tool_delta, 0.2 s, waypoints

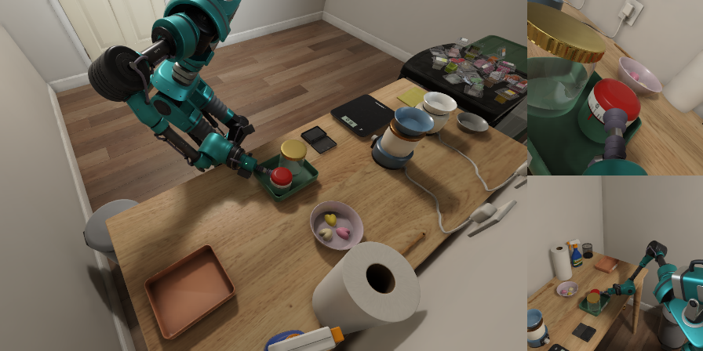R 41 544 415, 91 16 -38, -17 -70 -70, 0. Camera 1357, 3 80 60, 100 -3 0

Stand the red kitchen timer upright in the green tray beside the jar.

R499499500499499500540
